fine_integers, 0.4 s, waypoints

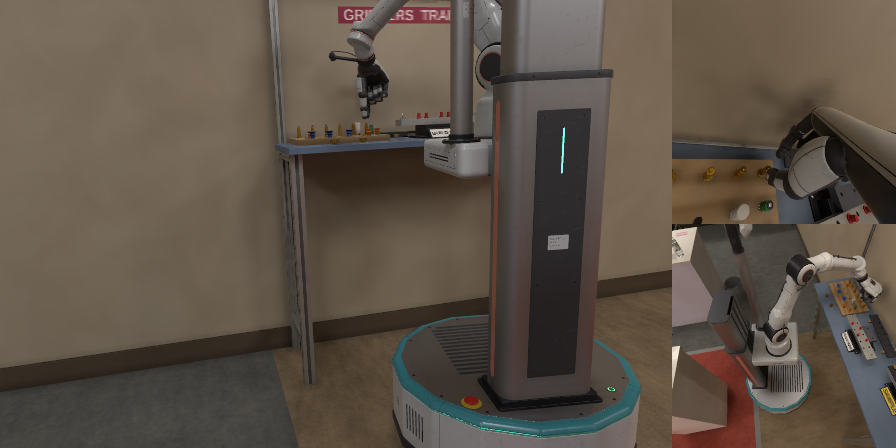R 658 270 949, 3 -3 -100, 93 -36 4, 7, tips 31 44 177, 30 88 178, 8 57 91, -14 53 83, -30 53 78. Base. Camera -1203 552 934, 97 -7 -21, -9 -100 -5
65838,26993,94859,25579,17568,96,720,3102,4376,17677,2953,8783,17777,755,5669,9080,-1355,5341,8343,-2997,5315,7781,0,0,0

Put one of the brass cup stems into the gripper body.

65717,27152,90506,25588,17661,323,784,3157,4291,17709,2951,8776,17778,757,5672,9072,-1438,5256,8433,-2915,5282,7811,-1,-1,1
